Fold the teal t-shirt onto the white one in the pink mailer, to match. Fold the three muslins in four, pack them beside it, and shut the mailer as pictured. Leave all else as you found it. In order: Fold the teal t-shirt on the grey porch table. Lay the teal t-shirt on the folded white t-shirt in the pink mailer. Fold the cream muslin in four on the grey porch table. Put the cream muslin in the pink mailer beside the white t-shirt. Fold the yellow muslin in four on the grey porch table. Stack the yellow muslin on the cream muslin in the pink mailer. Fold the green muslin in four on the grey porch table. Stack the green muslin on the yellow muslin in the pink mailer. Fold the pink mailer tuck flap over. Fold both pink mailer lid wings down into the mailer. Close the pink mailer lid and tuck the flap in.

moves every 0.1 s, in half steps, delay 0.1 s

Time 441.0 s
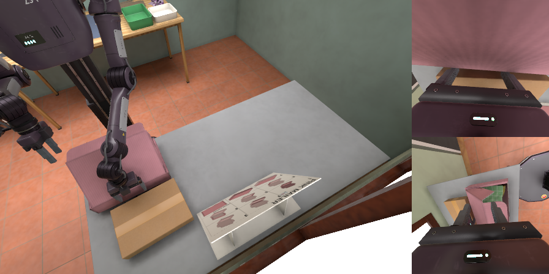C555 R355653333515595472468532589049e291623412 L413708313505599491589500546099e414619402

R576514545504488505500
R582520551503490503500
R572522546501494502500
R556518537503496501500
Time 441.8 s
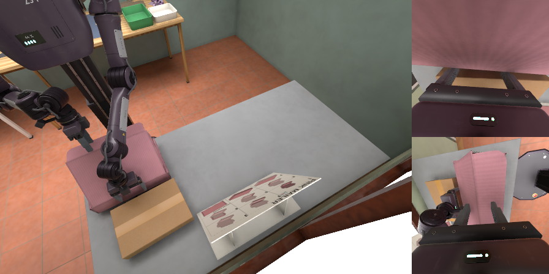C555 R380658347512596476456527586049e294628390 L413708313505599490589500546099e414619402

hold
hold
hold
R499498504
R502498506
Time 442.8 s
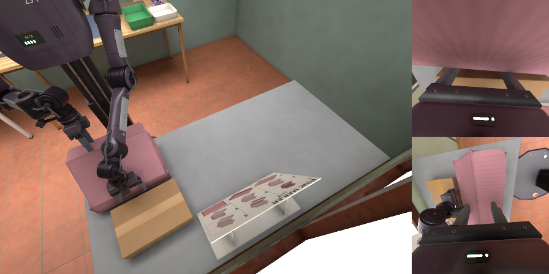C555 R380658347513596475456528586049e293628390 L413708313505599491589500546099e414619402

R499516503
R497520503
R496524506
R495526510497500499500
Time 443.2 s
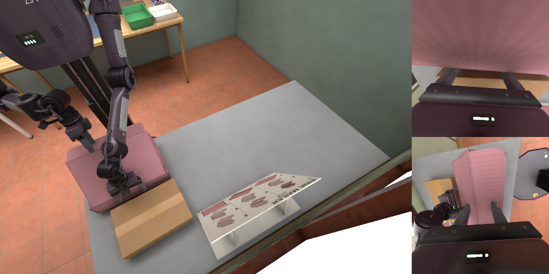C555 R380661347513596475456528585049e291627388 L413708313505599491589500546099e414619402

R495530515495500498500
R494532517495500498500
R494534517494500496500
R495532515492498495500
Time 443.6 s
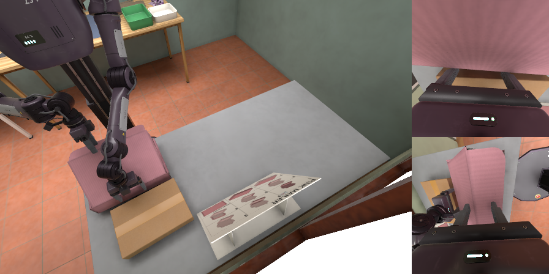C555 R378668350514595473457531585049e284624377 L413708313505599490589500546099e414619402

R498528511489498493500
R499524509486500492500
R501520508485500493500
R499518504485500493500
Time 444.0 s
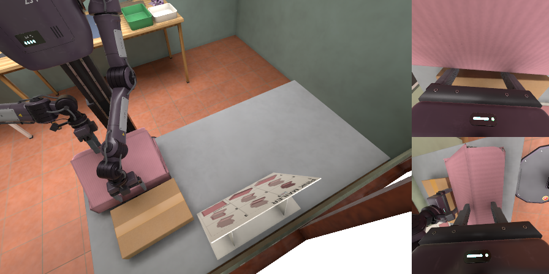C555 R377674353519592465458539582049e281614353 L413708313505599490589500546099e414619402

R499518504484500491500
R499518503485500493500
R501520502485500493500
R497522499487500494500
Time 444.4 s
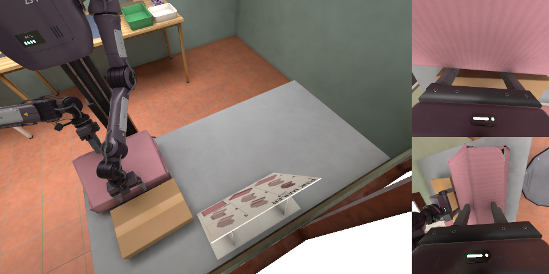C555 R377678354524586455461551577049e294601331 L413708313505599490589500546099e414619402

R501520496492500496500
R501520496496500499500
R503518497e524500496
R505516496e522500496
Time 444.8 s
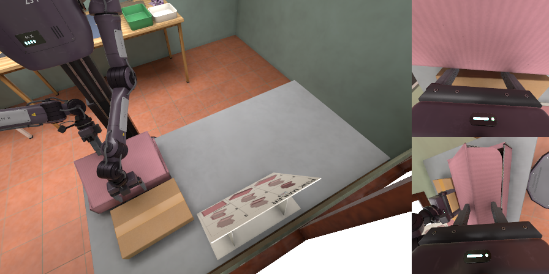C555 R376682353526583450462556574049e304596325 L413708313505599490589500546099e414619402

R505516496
R506516498
R507516495497500499500
R507518495495500498500
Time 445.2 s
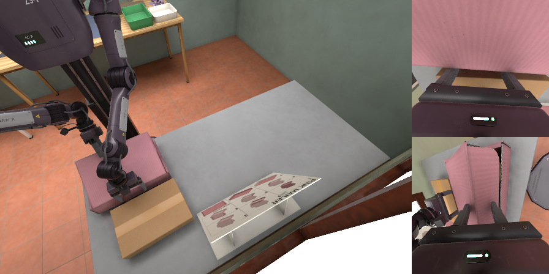C555 R376686353526583450462556574049e308596325 L413707313505599490588500547099e414619402

R509516495
R509510495495500498500 L498500505501502502500
R507506495
hold
